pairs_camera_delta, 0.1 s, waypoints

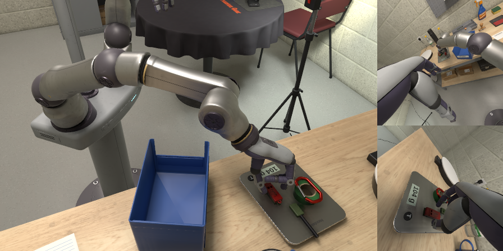R 206 149 760, 12 92 38, 99 -12 -2, 14, tips 16 26 137, 25 77 138, 5 37 98, -11 30 88. L -116 -354 898, 2 75 66, -68 -48 56, 106, tips 17 12 136, 28 -115 137, 6 -116 138, -18 -116 134. Camera 1568, -2 -75 -66

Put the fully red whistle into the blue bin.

R: position x=+0 y=+9 z=+4 rotation rx=+0.3 ry=-0.3 rz=-0.2 grip=-7 thumb thumb_x=+0 thumb_y=+5 thumb_z=+0 index index_x=+0 index_y=-4 index_z=+0 middle middle_x=+0 middle_y=+0 middle_z=+0 ring ring_x=+0 ring_y=+0 ring_z=+1 | L: position x=+0 y=+0 z=+0
